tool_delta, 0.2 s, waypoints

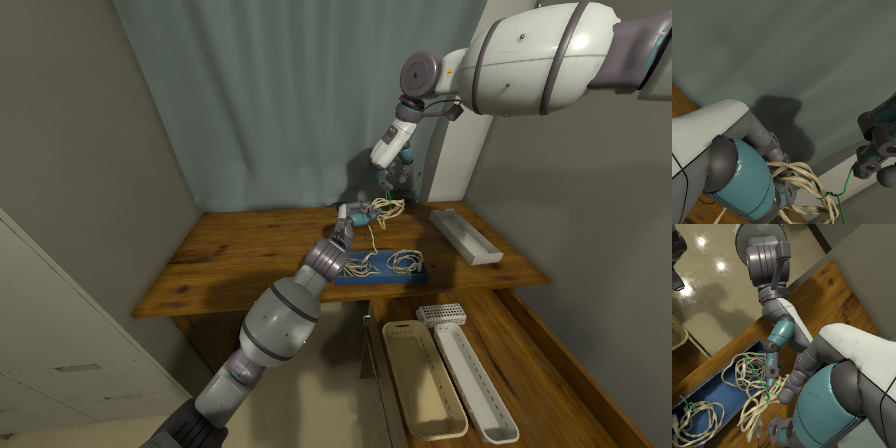R 167 271 586, 34 88 32, -88 42 -22, 7, tips 22 38 152, 24 78 154, 9 54 93. L 124 374 594, 90 4 44, 44 1 -90, 0, tips 23 -51 151, 30 -67 153, 6 -68 152. Base. Head 0 36. Camera 750, 0 58 81, 100 0 0

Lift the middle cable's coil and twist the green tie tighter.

R502505510500498497503t499498501i500503501m500500500 L500499500500500500501t502480491i499514494m500505498 B500500500
